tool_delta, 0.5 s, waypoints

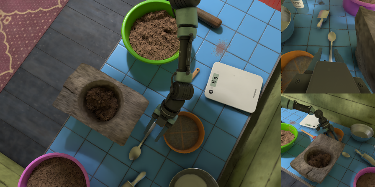R 37 909 31, -37 74 -55, -83 0 56, 40. Camera 971, -1 98 21, 100 1 0

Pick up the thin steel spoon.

R487515533
